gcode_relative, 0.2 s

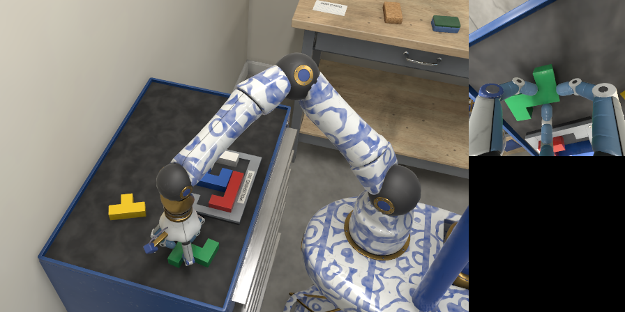R 494 193 22, 0 0 -100, 61 -79 0, 34, tips 0 -25 133, 21 12 133, -22 13 133. Base. Camera 215 746 1053, 18 -63 -75, -96 -29 1

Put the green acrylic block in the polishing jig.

G91 G1 X0.0 Y0.0 Z0.0 A0.0 B0.0 C0.0 S18.9
M100 (thumb) 0.0 6.7 -5.6
M100 (index) -12.1 -7.0 -9.1
M100 (middle) 12.1 -7.3 -9.1
